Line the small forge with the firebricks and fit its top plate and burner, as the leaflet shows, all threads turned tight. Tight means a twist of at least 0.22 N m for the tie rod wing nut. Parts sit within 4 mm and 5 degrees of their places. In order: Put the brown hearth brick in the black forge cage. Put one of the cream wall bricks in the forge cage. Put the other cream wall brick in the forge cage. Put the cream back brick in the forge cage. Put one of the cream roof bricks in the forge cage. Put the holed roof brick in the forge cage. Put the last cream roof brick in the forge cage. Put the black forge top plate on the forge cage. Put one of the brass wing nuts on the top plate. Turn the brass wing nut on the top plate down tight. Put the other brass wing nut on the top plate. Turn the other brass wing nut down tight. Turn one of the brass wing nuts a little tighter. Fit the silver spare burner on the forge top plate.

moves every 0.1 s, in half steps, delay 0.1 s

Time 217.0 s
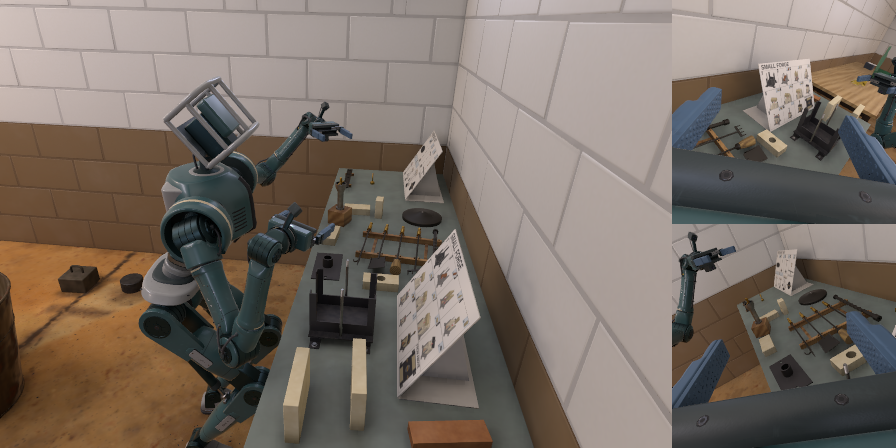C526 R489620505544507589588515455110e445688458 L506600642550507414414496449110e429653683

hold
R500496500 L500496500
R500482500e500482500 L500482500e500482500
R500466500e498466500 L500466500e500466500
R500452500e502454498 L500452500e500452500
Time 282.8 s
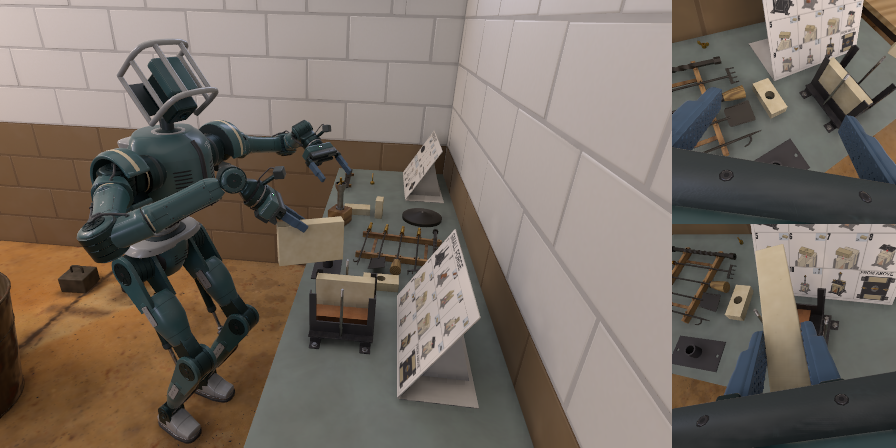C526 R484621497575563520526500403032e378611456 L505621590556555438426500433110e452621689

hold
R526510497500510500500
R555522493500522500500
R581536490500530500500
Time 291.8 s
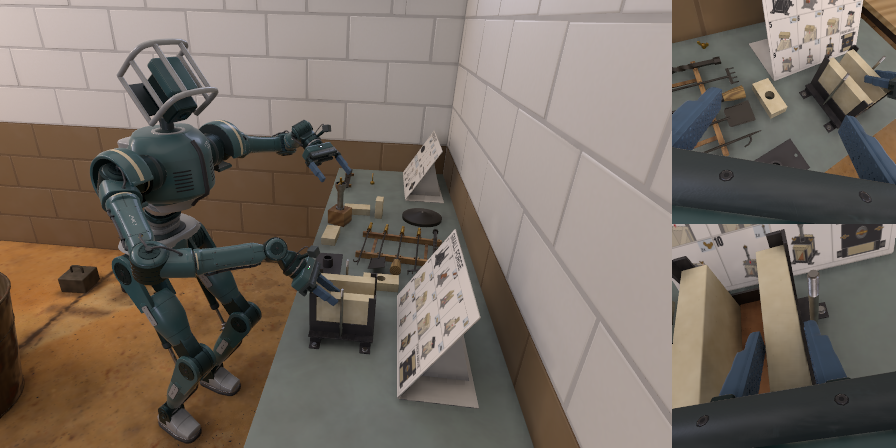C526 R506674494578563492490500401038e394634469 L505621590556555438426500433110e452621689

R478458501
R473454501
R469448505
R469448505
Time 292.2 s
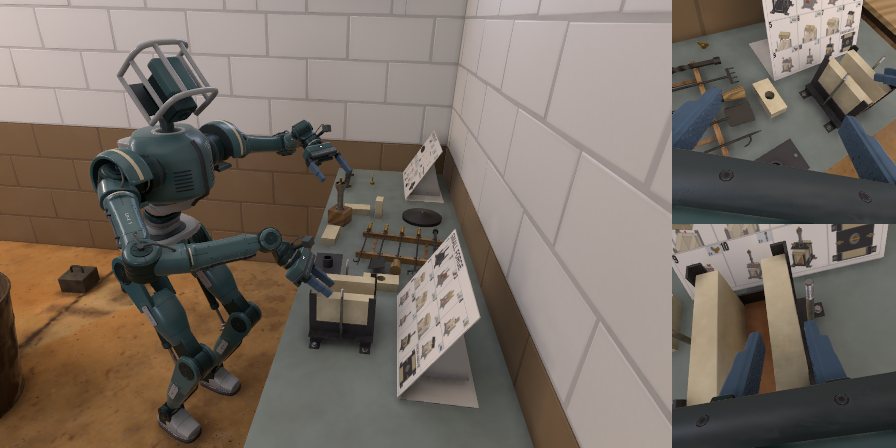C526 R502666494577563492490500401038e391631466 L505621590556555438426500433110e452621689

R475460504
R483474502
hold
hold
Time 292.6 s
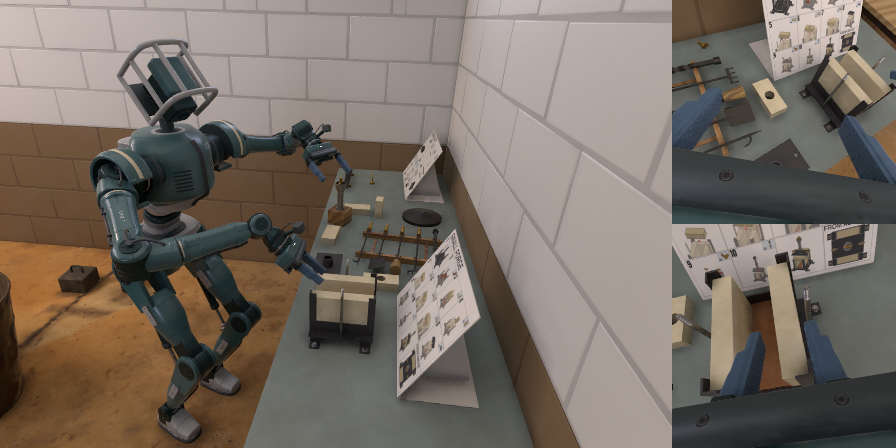C526 R496657495577563492489500401038e388627463 L505621590556555438426500433110e452621689

hold
R500500500
hold
R485488492 L506508515500490500500
R460468481501500497500 L512520539501476502477
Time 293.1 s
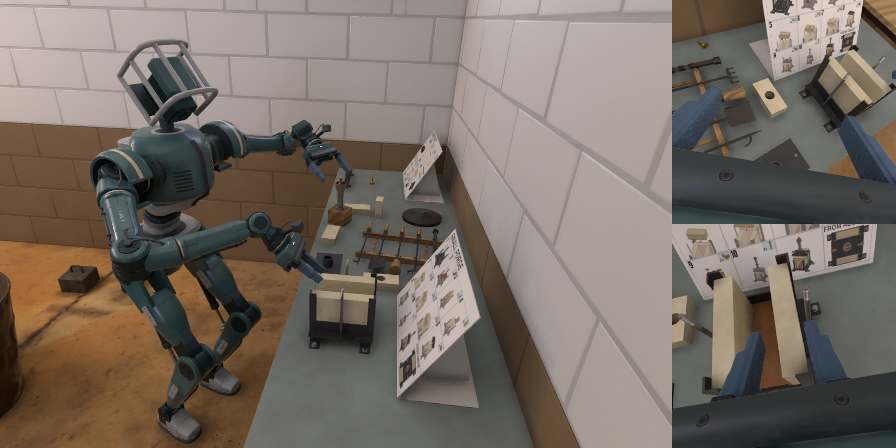C526 R496657495577563492490500401038e388627463 L505621590556555438426500433110e452621689

R434446470500498496500e432468462 L518532563504462503500
R416432463499498494528 L522542579505452504460
R408426461499498494500 L524544582503448505500
R407422459501498493540 L522540579503452505500
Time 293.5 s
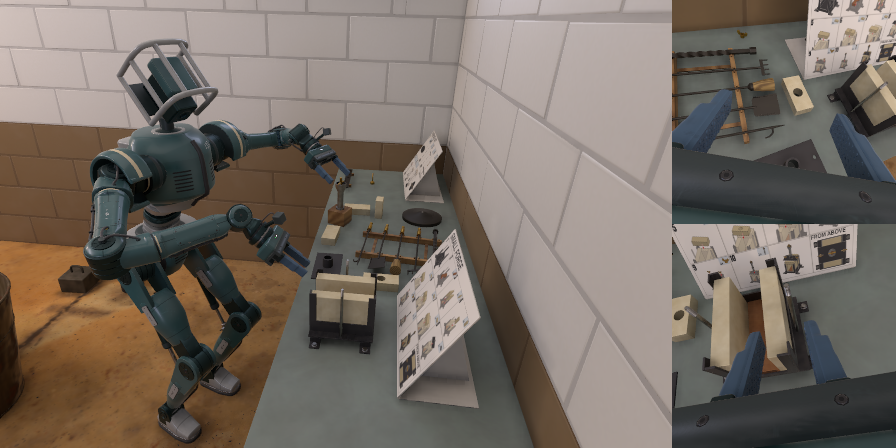C526 R484647489579561492490500400038e375622456 L509627602569557455445500417088e446615695

R404422457501498493540 L516532564502462504500
R404424457500498496540 L510524544502472504500
R407432459500498496540 L504514525501484502500
R416442462500498496536
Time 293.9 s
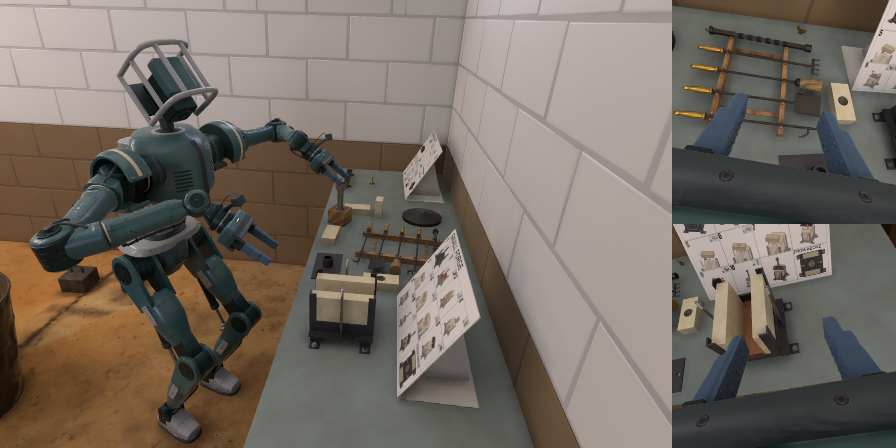C526 R464631480582557493491500400074e352614451 L512634615577560476471500404066e443610698

R431456469500498496500
R453470480
R475484488501500497500
hold
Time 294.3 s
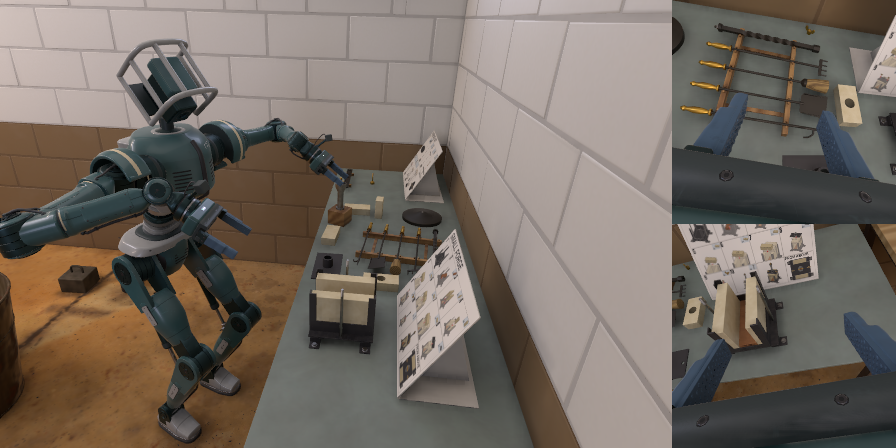C526 R449621473583555494493500400110e333608454 L512635617577560478473500404066e443609698

R499500498500500500500
hold
hold
hold
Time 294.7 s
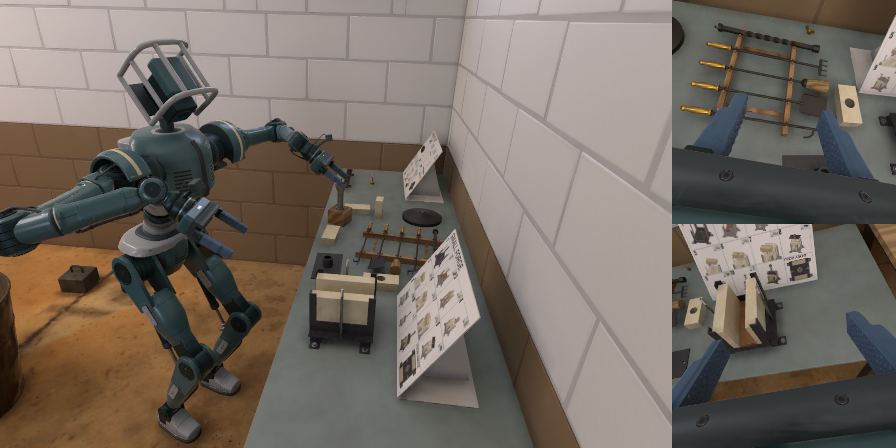C526 R448620473584554494493500400110e331608454 L513635616577560478473500404066e443609698

hold
R499502498
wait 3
B503498502
B511494509
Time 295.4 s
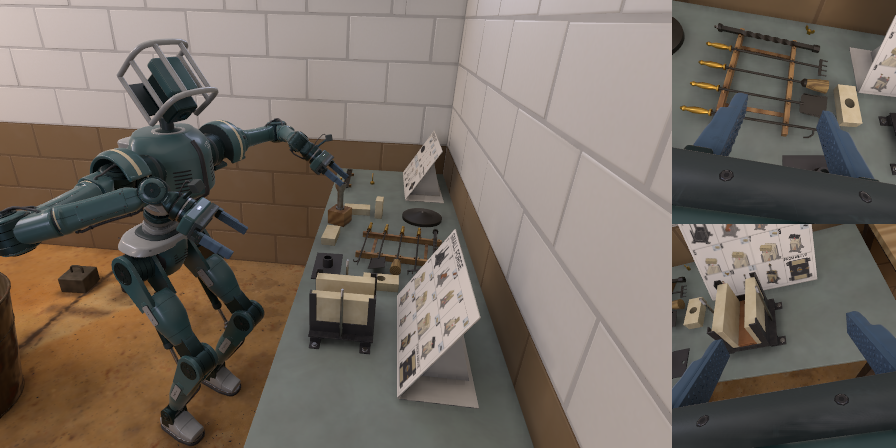C526 R448621472584554494493500400110e331607454 L513635616577560478473500404066e443609698

L502500499 B523489518
B534484527
B544479533
B551475539
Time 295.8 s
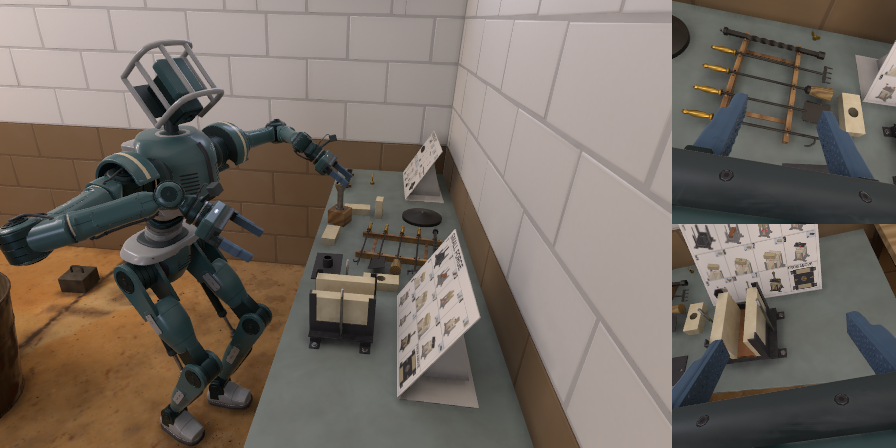C526 R462621468584554499498500400110e343607445 L518635616578560483479500402066e443609694

B556473543
B559472546
B559472546
B557473545
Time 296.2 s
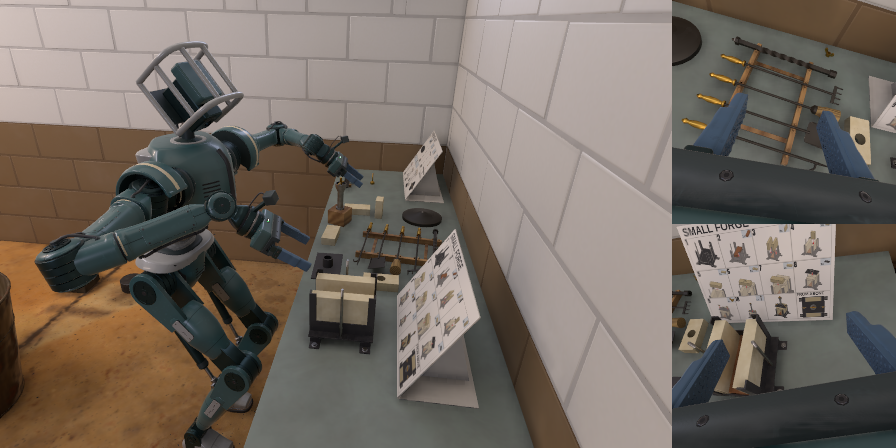C526 R493621461583555510511500401110e377607424 L530634614580560493492500400066e446609683

B553475541
B546479536
B537483529
B526487521
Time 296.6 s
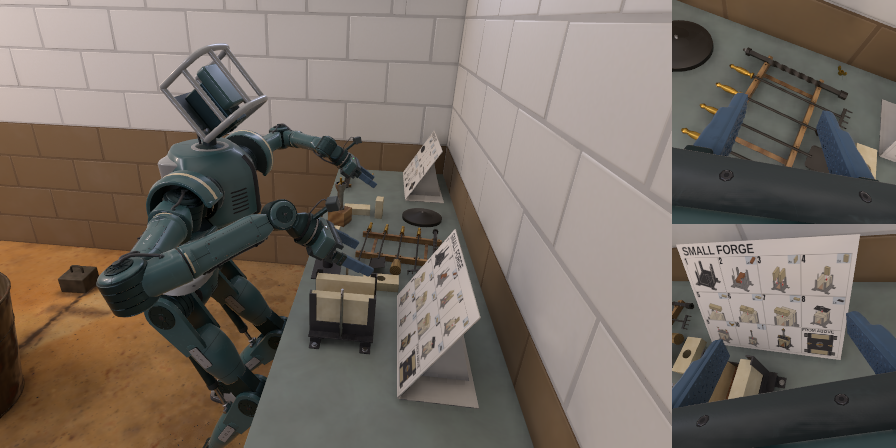C526 R523621458581555519523500403110e413608407 L541635615580560503503500400066e449609673

B515492512
hold
hold
R498498502
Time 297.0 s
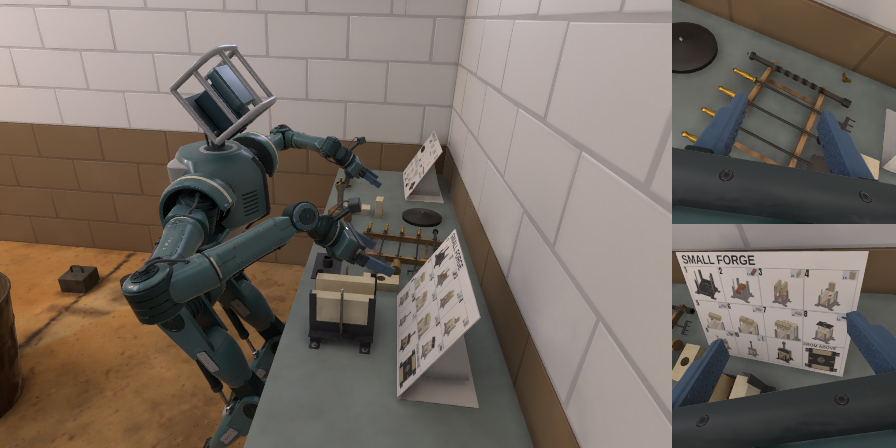C526 R530621458581555522526500403110e426607402 L544635615580560505507500400066e451609669

hold
hold
hold
hold
E505500
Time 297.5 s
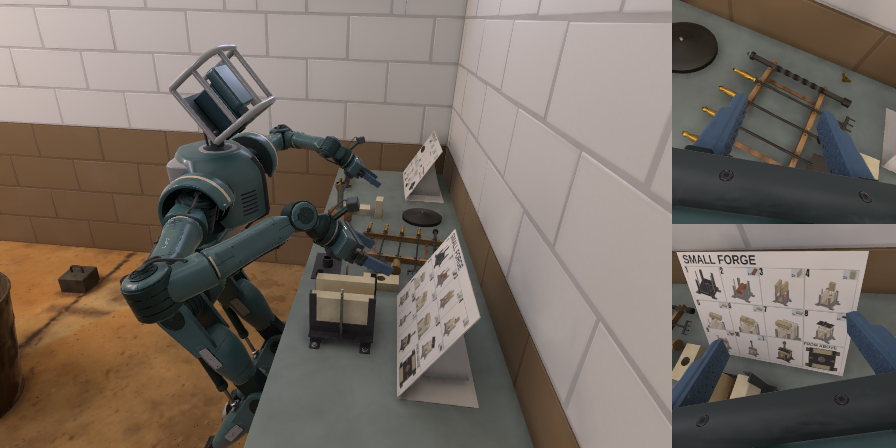C526 R530621458581554522526500403110e425608402 L543635616580560505506500400066e450609670

E527498
E558496
E589494
E606493
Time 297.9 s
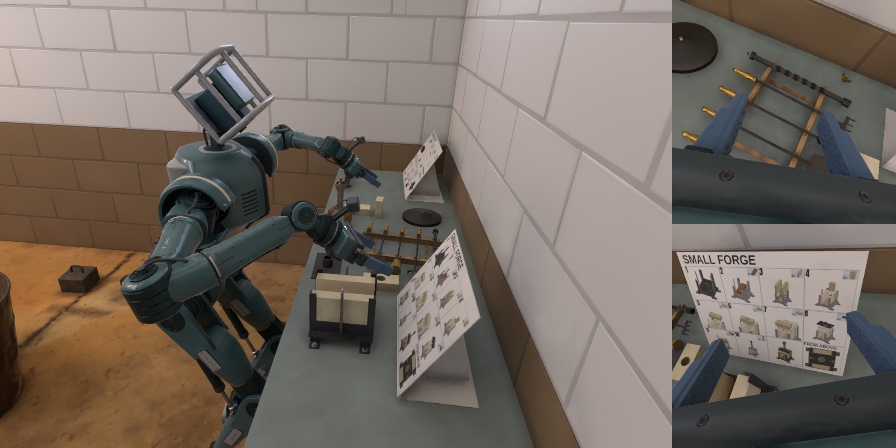C526 R530621458581554522526500403110e425608402 L543635615580560505506500400066e451609669

E603494
E579495
hold
hold
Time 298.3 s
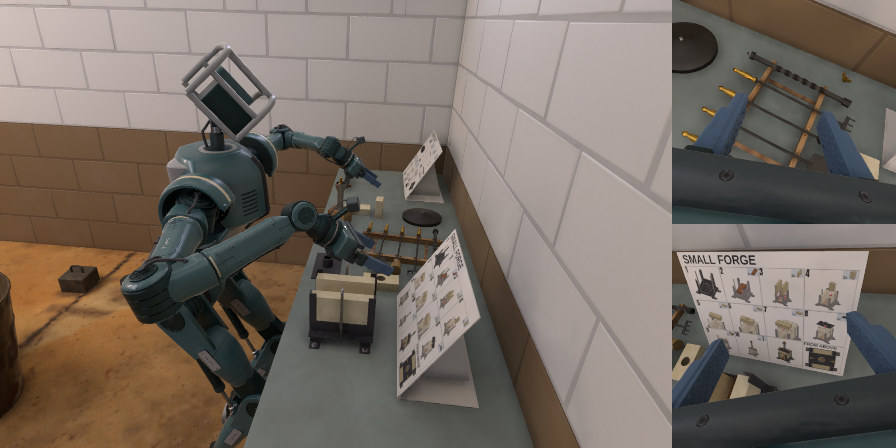C526 R530621458581554522526500403110e425608402 L543635616580560505506500400066e451609669

hold
hold
hold
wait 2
L505512528499486502500
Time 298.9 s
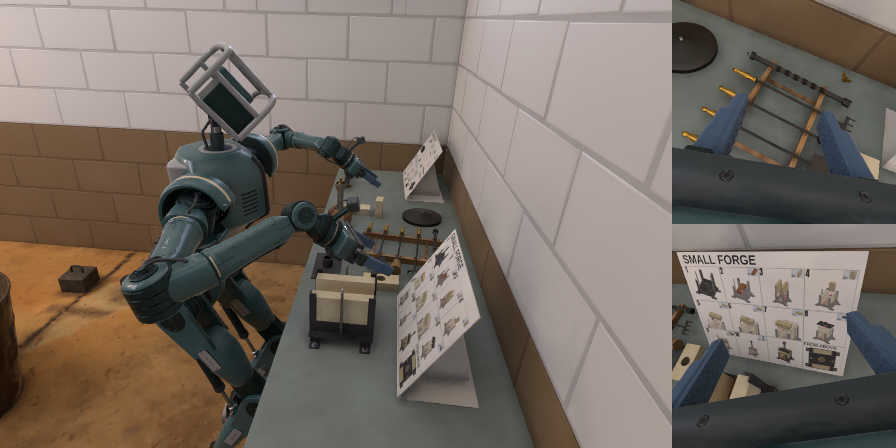C526 R530621458581554522526500403110e425608402 L543635615580560505506500400066e451609669

L511526560498470505500
L512538585499458508500
L514544596499452508500
L515548603499446508500
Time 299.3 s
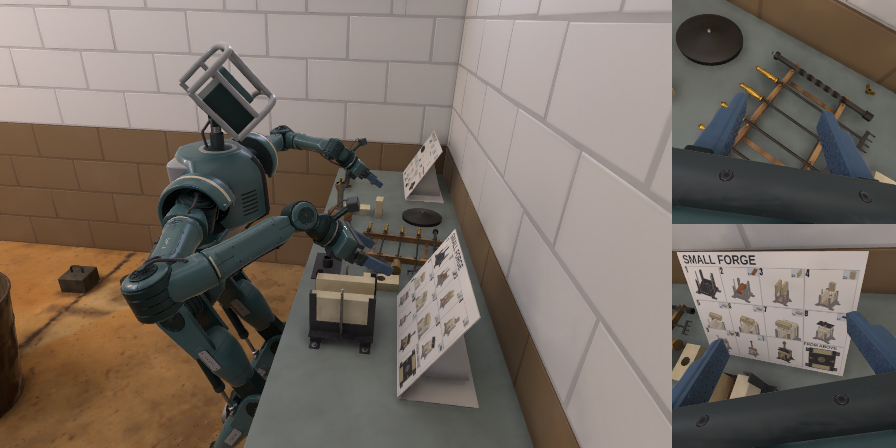C526 R530621458581554522526500403110e425608402 L545639626576563519525499403066e451611669

L514548605496446509500
L514546605494446508500
L512546606495444506500
L511548603495444506500
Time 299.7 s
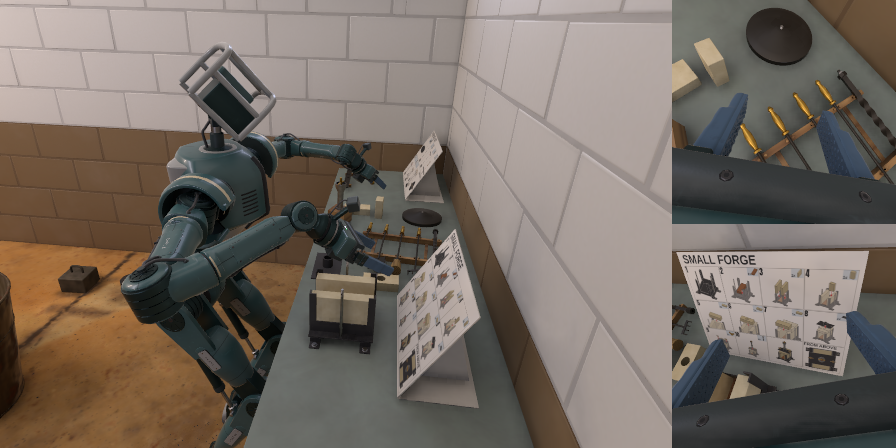C526 R530621458581554522526500403110e425608402 L548649648559568543560499420066e455619667

L511548602495446506500
L512546600493446506500
L511544597492446503500
L510540586492452503500e546524470
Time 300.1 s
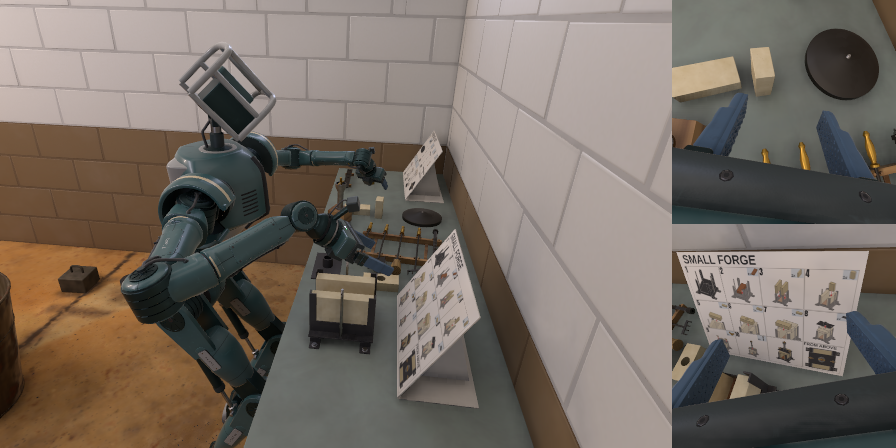C526 R530621458581554522526500403110e425608402 L551659670535573559586500450066e462629663

L509536572495458502500e544506476
L507524553497470501500e535492485
L506514536497480501500e524488491
L503506517
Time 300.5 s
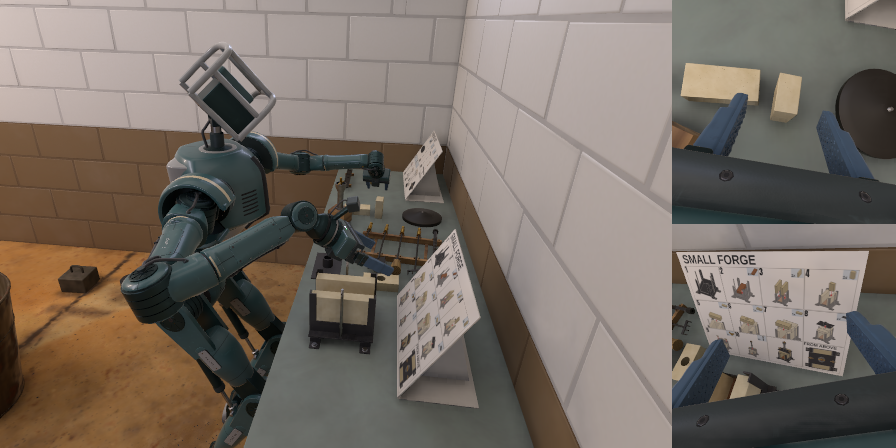C526 R530621458581555522526500403110e425607402 L553667686514576563598500478066e470631658

hold
L500500500
hold
hold
hold
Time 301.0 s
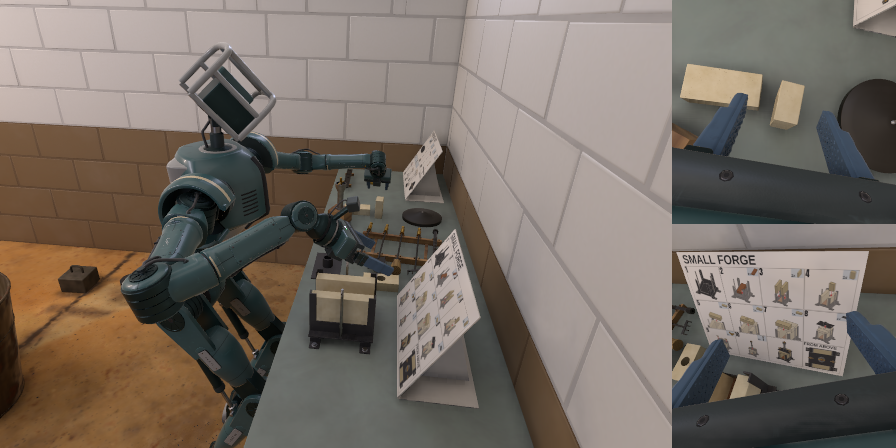C526 R530621458581554522526500403110e425608402 L553668688511577563598500482066e472630657

L511526514500502500496
L521552527498504499493
L520558529
L515548526500502500497e511502490
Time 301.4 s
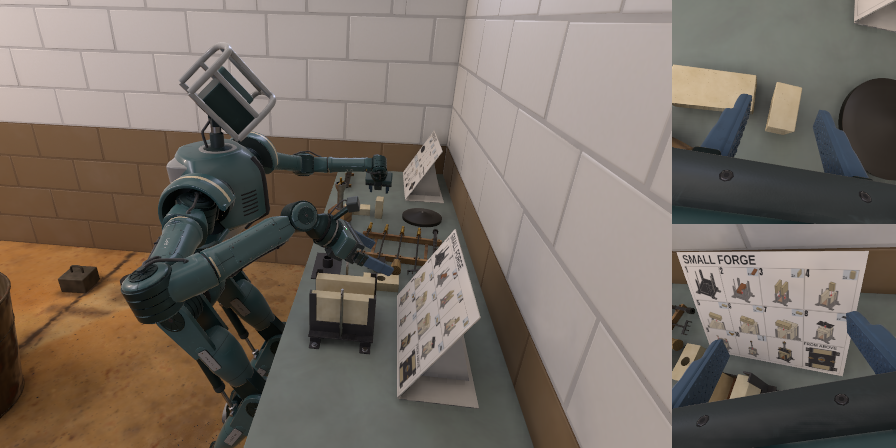C526 R530621458581554522526500403110e425608402 L556675692512577562598500481059e473632656

L510542522e510498492
L506538520501502498500
L506536516
L502530514
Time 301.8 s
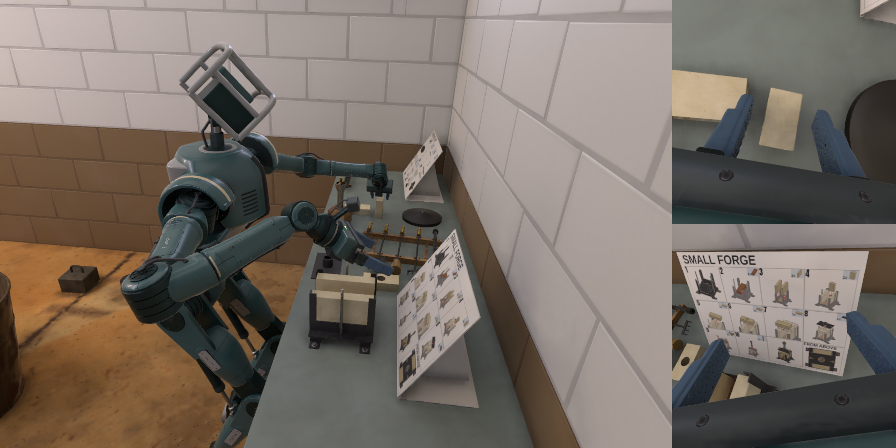C526 R530621458581554522526500403110e425607402 L558684696513577562598499480056e476633654

L503516508
L501506503
hold
hold
L500500500500500500460
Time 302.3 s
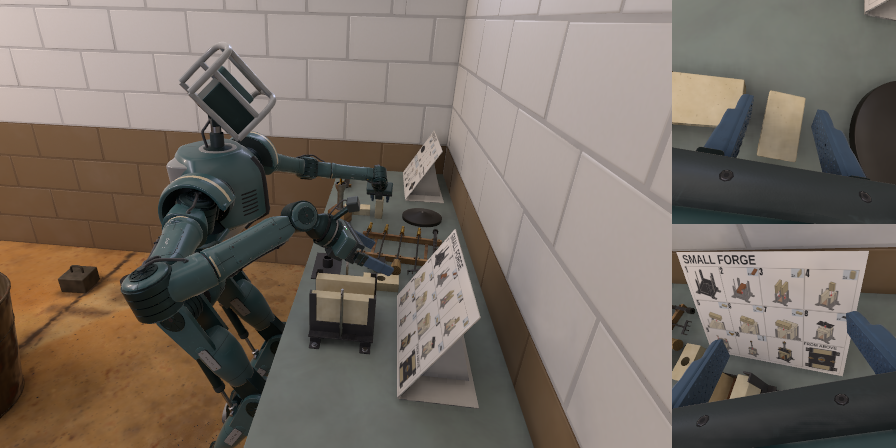C526 R530621458581554522526500403110e425607402 L558687698514577562598499479056e477634652

L499500502500500500460
L500500500500500500460
L500500500500500500460
L500500500500500500465
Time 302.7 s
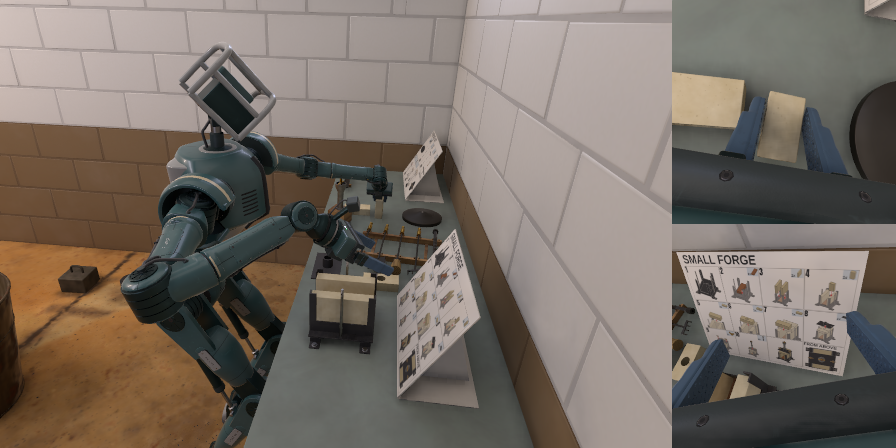C526 R530621458581554522526500403110e425607402 L558687698514577562598499479032e477634652

hold
L500492500
L500480500
L500464500
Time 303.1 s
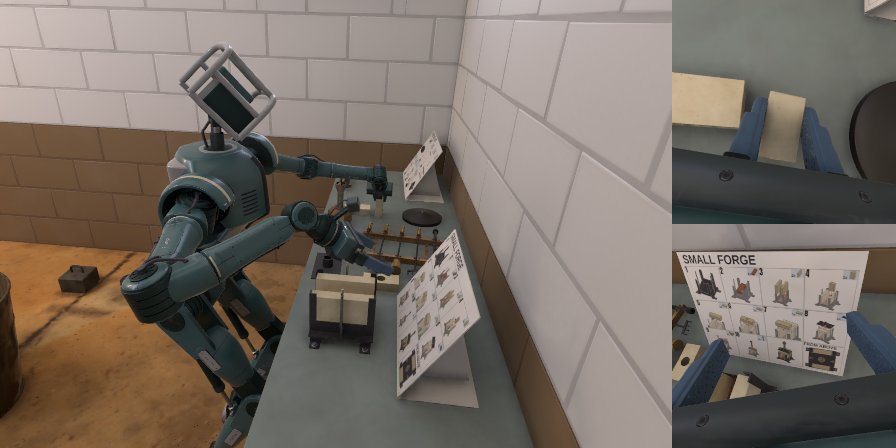C526 R530621458581554522526500403110e425607402 L558686698514577562598499479031e477634652

L500454500
L500454500
L500466500
L500480500
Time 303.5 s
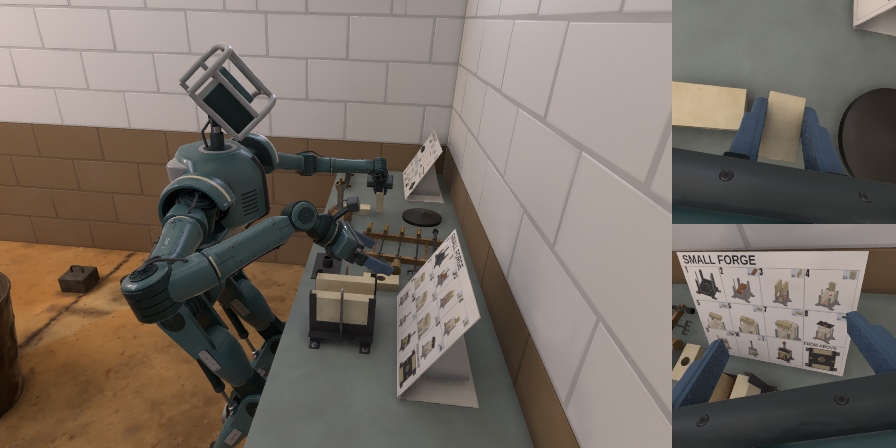C526 R530621458581554522526500403110e425607402 L558677698514577562598499479031e476631654

hold
L500496500
hold
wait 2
L501476474500514500500
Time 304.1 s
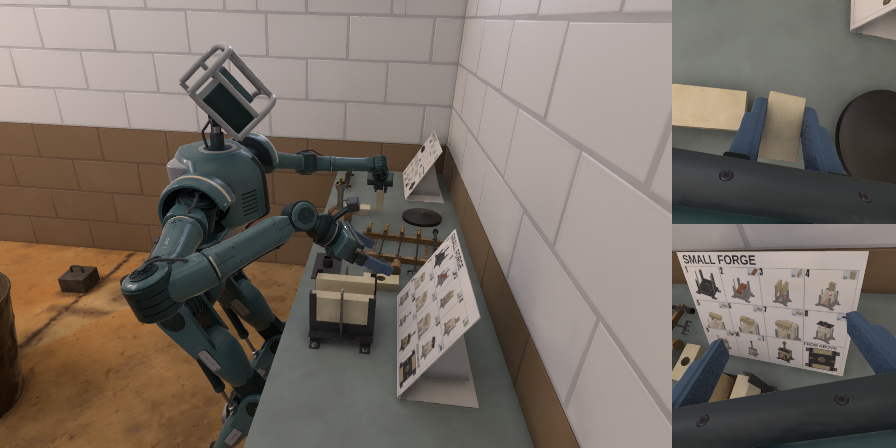C526 R530621458581554522526500403110e425607402 L558675698514577562598499479031e476630655

L499454445500530500500
L492448411500544500500
L490460386499552502500
L490468371499556502500
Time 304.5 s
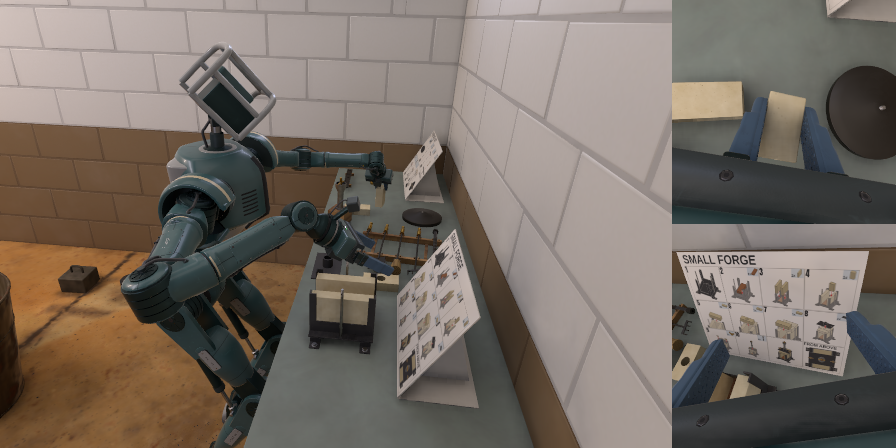C526 R530621458581554522526500403110e425607402 L558668687526577559592499461031e469627660

L489472363499556502500
L487474363500558500500
L487476363498558499500
L486476360497558501500e490484507
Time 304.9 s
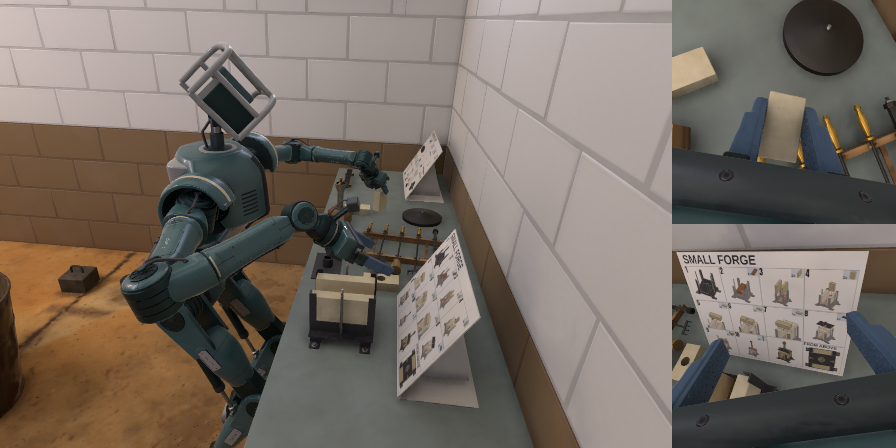C526 R530621458581554522526500403110e425607402 L555662659547577544569500428031e461621665

L484474359499556502500e502494501
L485474357500556500500e511504496
L485474357500558500500e519510491
L484474359500558500500
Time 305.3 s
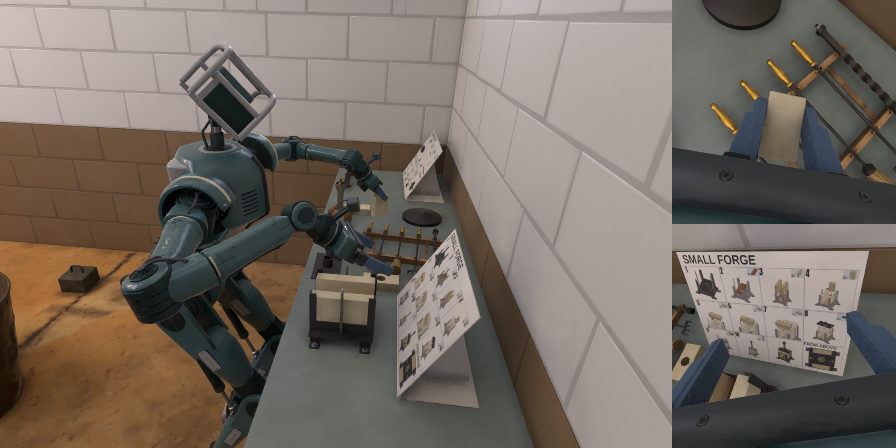C526 R530621458581554522526500403110e425607402 L552656630560577522535499406031e460620666

L482474358500558500500
L481474358498556499500
L480474359498556499500
L480474359500556500500
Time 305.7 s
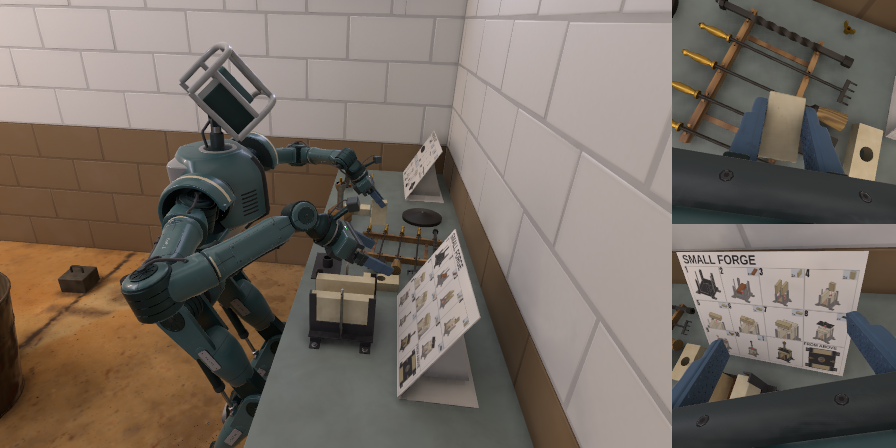C526 R530621458581554522526500403110e426608402 L548651600564577495493499400031e468625661

L478474359500556500500
L475474360499556502500
L476472362499556502500e569508439
L476474362498556499500e567508429
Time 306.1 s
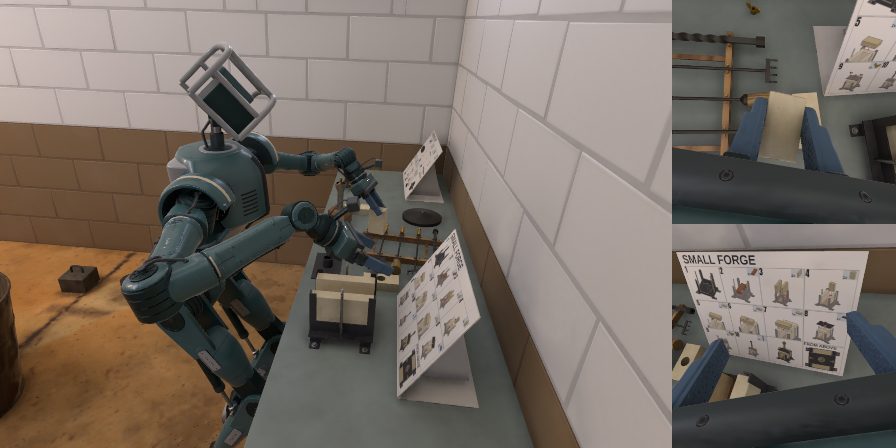C526 R530621458581554522526500403110e426608402 L543645571557577470454499411031e482631650

L474474363498556499500e566506422
L471474364500556500500
L473472365500556500500
L473472365498556499500
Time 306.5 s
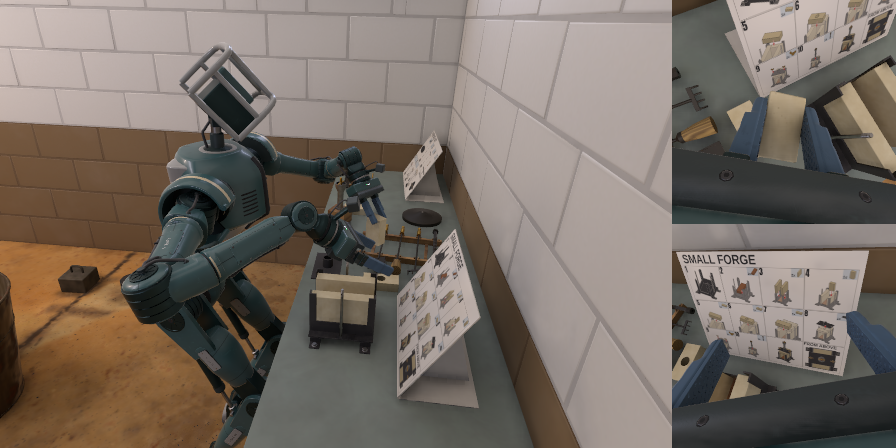C526 R530621458581555522526500403110e426608402 L537640542540577450422499437031e496632634

L472476367498556499500
L472486371500556500500
L473502380500556500500
L476532406498552499500
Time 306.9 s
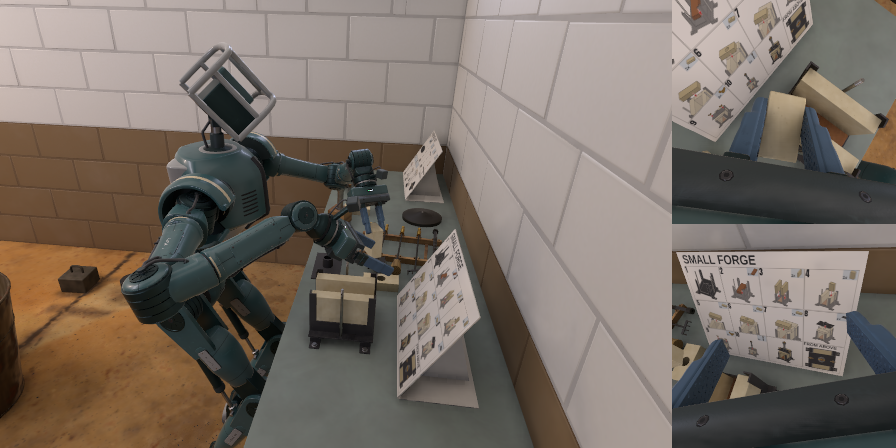C526 R530621458581555522526500403110e426608402 L531635514516577438403499474031e507629612

L482560437498544499500
L490562463498532499500
L495544478500520500500
L496522489500510500500
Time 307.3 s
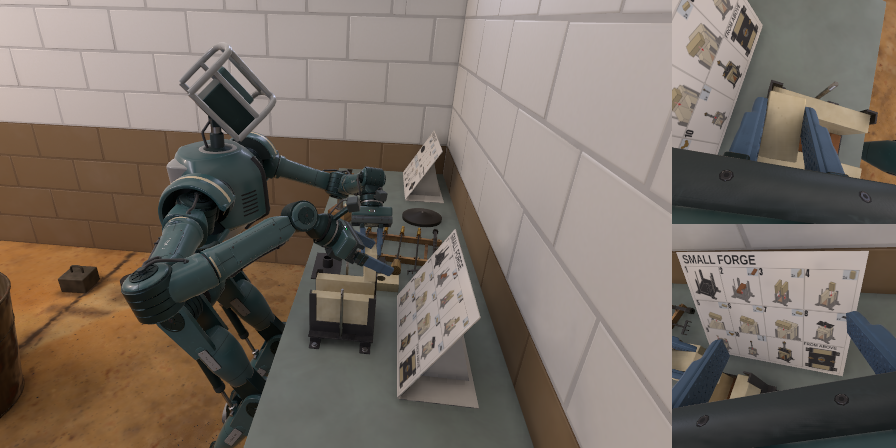C526 R530621458581555522526500403110e426608402 L527644498495576435400500507031e508632599

hold
hold
hold
hold
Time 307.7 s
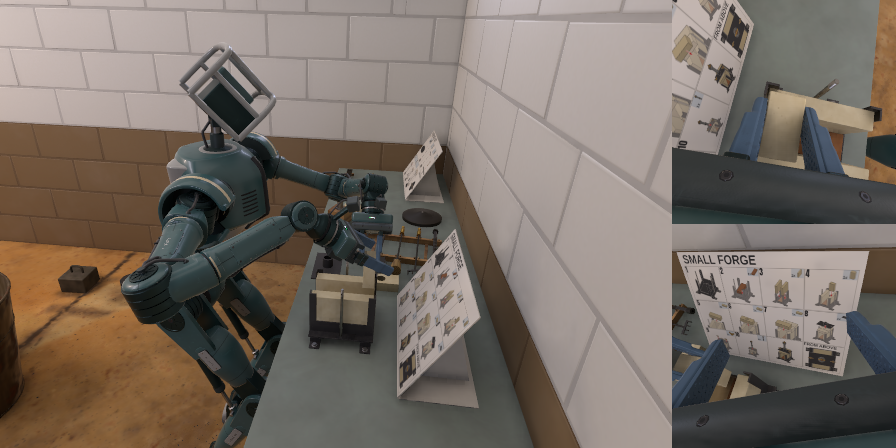C526 R530621458581554522526500403110e426608402 L527647497492576435401500511031e507633598

L500500500
L501504498
L501508498499502502500
L502510496
L502510496499502502500
L499512497500502500500
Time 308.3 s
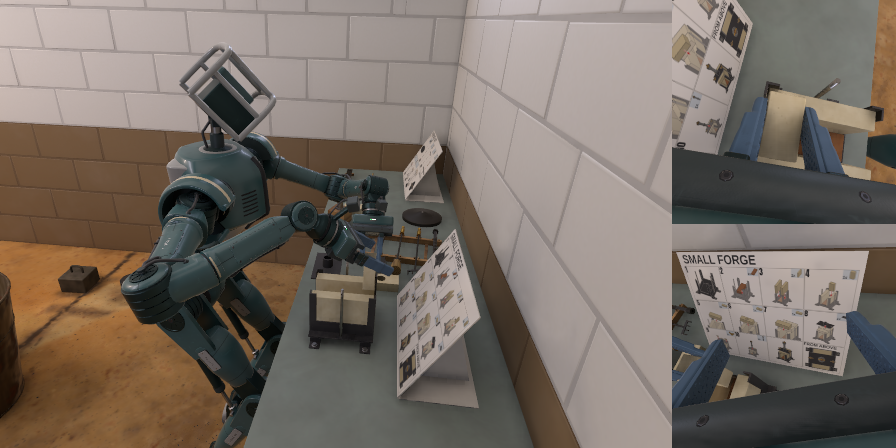C526 R530621458581554522526500403110e426608402 L527649496491576435401499512031e507634597

L499512497500502500500
L501510498
L501510498
L500510500
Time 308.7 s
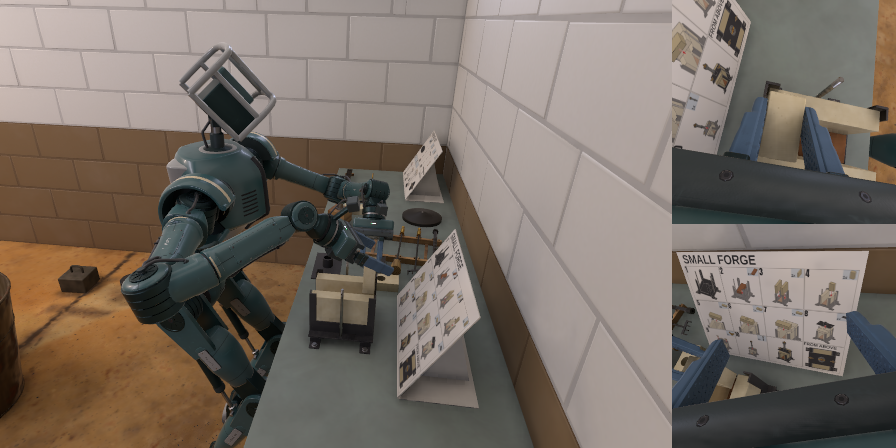C526 R530621458581554522526500403110e426608402 L527651496490576435401499514031e507635597

L500510500
L501506503
hold
hold
